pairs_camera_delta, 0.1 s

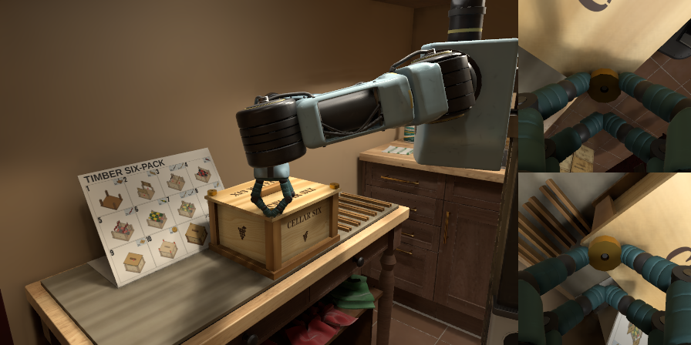R 34 -7 1260, -6 97 25, 16 25 -95, 19, tips 18 -17 130, 19 18 131, -19 5 126, -19 -5 126. L 32 92 909, 3 98 19, 100 -1 -9, 19, tips 19 17 130, 19 -18 130, -19 -6 126, -19 4 126. Base. Camera 533, -3 -96 -27

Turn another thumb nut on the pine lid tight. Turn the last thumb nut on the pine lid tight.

R: position x=+0 y=-1 z=+2 rotation rx=+0.5 ry=+7.1 rz=+2.0 grip=-15 thumb thumb_x=+1 thumb_y=+22 thumb_z=-9 index index_x=+0 index_y=-34 index_z=-18 middle middle_x=+0 middle_y=-21 middle_z=-13 ring ring_x=+0 ring_y=+21 ring_z=-13 | L: position x=-2 y=+0 z=-3 rotation rx=+0.2 ry=+7.3 rz=+2.0 grip=-15 thumb thumb_x=-1 thumb_y=-20 thumb_z=-9 index index_x=+0 index_y=+33 index_z=-18 middle middle_x=+0 middle_y=+17 middle_z=-11 ring ring_x=+0 ring_y=-18 ring_z=-11 | base forward=+0 left=+0 turn_left=+0.0
